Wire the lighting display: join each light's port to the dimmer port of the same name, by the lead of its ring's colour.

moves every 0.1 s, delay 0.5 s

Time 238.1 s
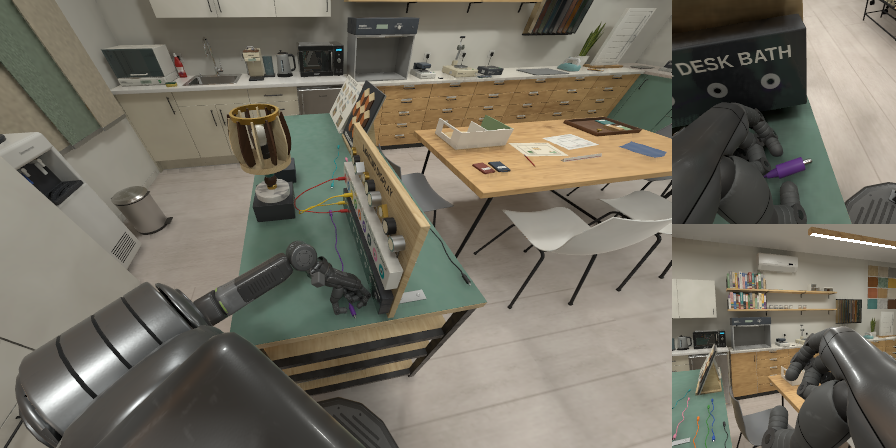C544 R623540262457549576544438565016t517525607i517568608m506543575r490540566l478539560e612603187 L511654322516587453405500468016t518474606i518431608m506457574r490460566l478461560e416619295 E535544

Li500505500
L499501500i500505500
Lt499499500
Lt499498500i500504500
Lt499497500i500504500
Lt499496500i500504500
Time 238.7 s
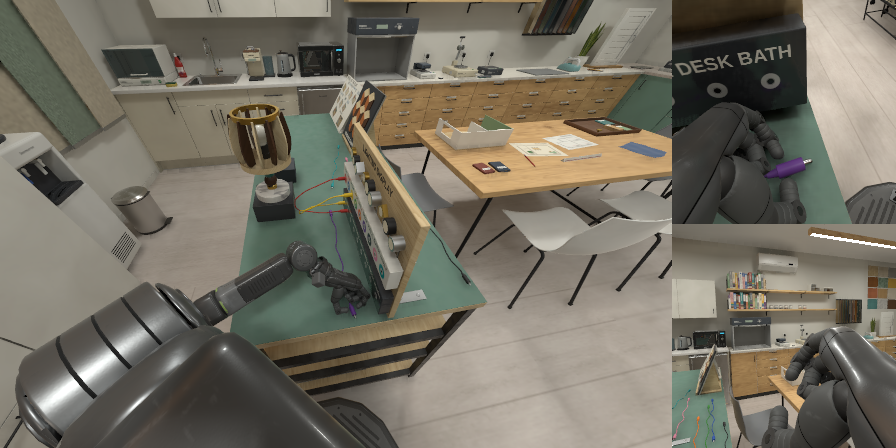C544 R623540262457549576544438565016t517525607i517568608m506543575r490540566l478539560e612603187 L511654322516587453405500468009t518471606i518436607m506457574r490460566l478461560e416619295 E535544

Lt500496500i501504500
Lt500497499i501503499
Lt501487493i502512492m500500497r500500498l501500498
Lt502479487i504519486r500500497
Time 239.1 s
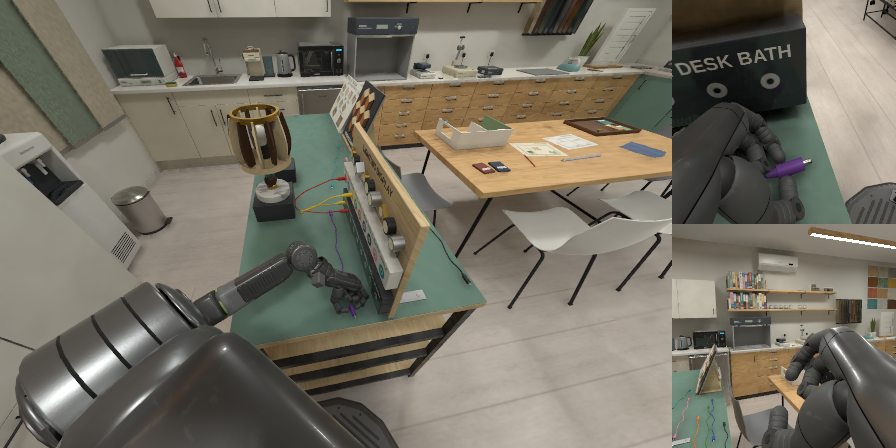C544 R623540262457549576544438565016t517525607i517568608m506543575r490540566l478539560e612603187 L511654322516587453405500468005t518469606i518440607m506457574r490460566l478461560e416619295 E535544

Lt503475484i505523483m500500497l501500497
Lt503478487i505521486m500500497r500500497l501500497
Lt503476485i505522484m500500497r500500497
Lt503476484m500500497l501500498
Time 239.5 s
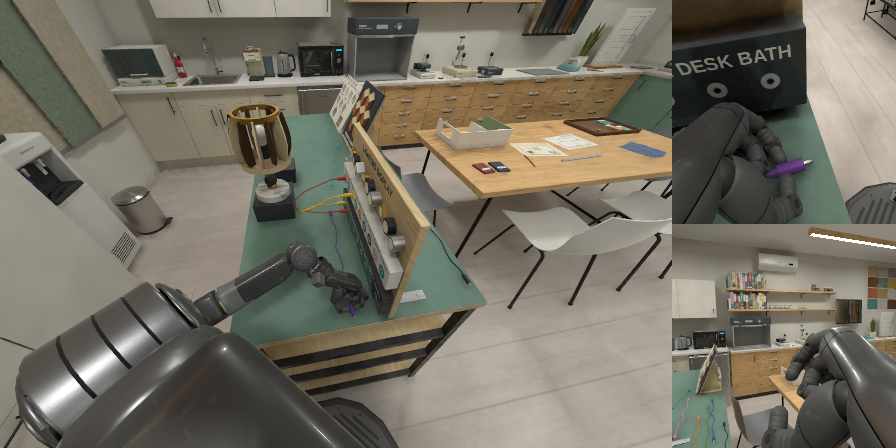C544 R623540262457549576544438565016t517525607i517568608m506543575r490540566l478539560e612603187 L511654322516587453405500468002t518466606i519443608m506457574r490460566l478461560e416619295 E535544

Li505522483m500500497r500500497l500500498
Lm500500497l500500498
hold
Lm500500497r500499498l500499498
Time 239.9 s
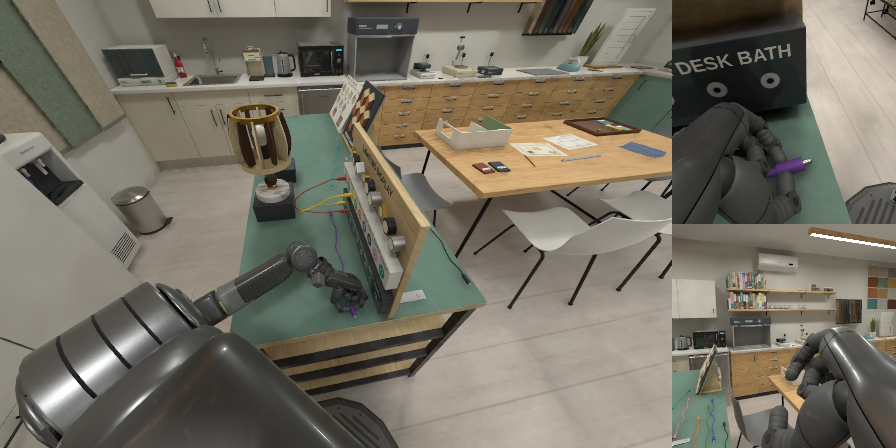C544 R623540262457549576544438565016t517525607i517568608m506543575r490540566l478539560e612603187 L511654322516587453405500468000t518465606i519443608m507457570r490460562l479461556e416619295 E535544

hold
L497495499500498501500
L493484499499495502500m500499499r499499498l500499499e493497497
L483469499499492503500t503478485i505522484m500499499e483490496
L471459500499489504500t502482488i504518487m500499498l500499499
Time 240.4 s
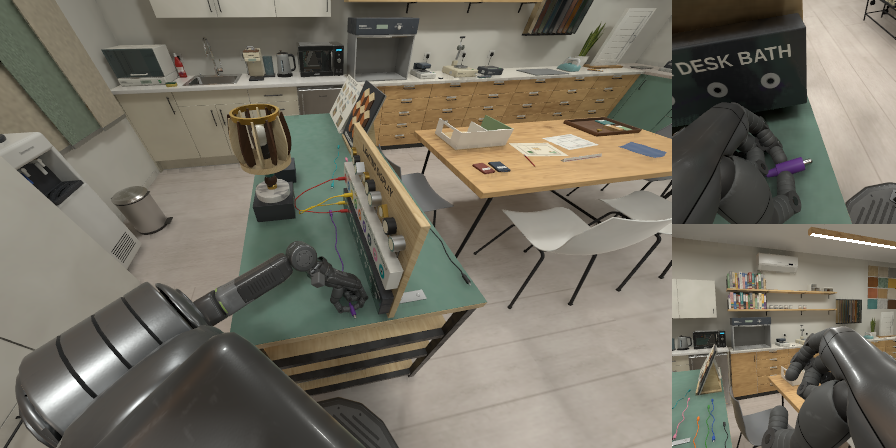C544 R623540262457549576544438565016t517525607i517568608m506543575r490540566l478539560e612603187 L511654322516587453405500468000t518465606i519443608m507457565r490460559l479461553e416619295 E535544

L461456500498486504500t501486492i503515491m500499498r500499498l500499498
L457458500498485504500i503515490l500499499
L454459500497485504500t502483490i504517489m500499500r500498499e465474480
L453459500497486504500t502481487i504519486e471478476
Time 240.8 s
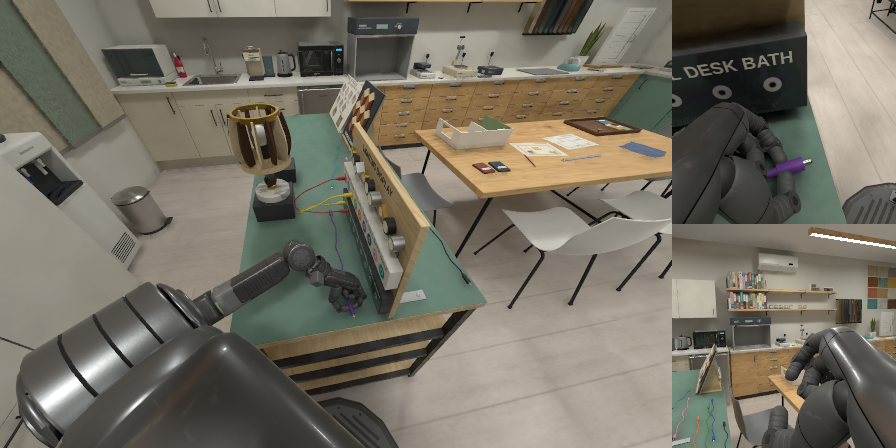C544 R623540262457549576544438565016t517525607i517568608m506543575r490540566l478539560e612603187 L508648321517587454407498462000t518464606i519443608m507456563r490459557l478459552e412618294 E535544

L454460501497486504500t503478485i505521484m500500501
L454461501497486504500t503476483i505523482
L453461501496485504500
L453461501496486504500r500500501
